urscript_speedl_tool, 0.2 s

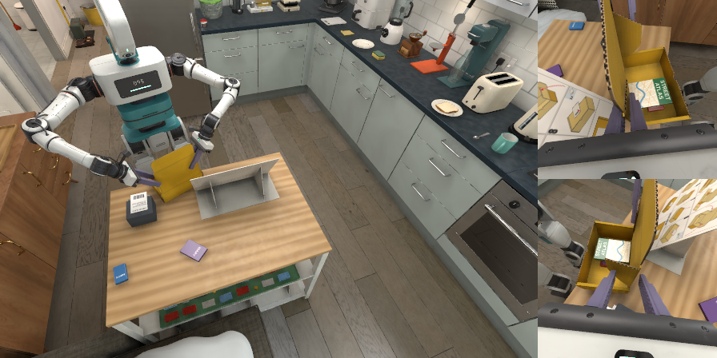R -521 985 816, 47 79 39, 64 0 -77, 50. L -375 998 928, -47 79 -40, -64 1 77, 9. Base. Camera 1913, 2 76 65, 100 -2 0

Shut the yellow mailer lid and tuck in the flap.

speedl(in_tool([-0.006, 0.060, -0.183, -0.01, -0.15, 0.01]), a=5) # right
rq_move(156) # right
speedl(in_tool([0.000, 0.000, 0.000, 0.00, 0.00, 0.00]), a=5) # left
rq_move(255) # left
set_base([0.000, 0.000, 0.00])
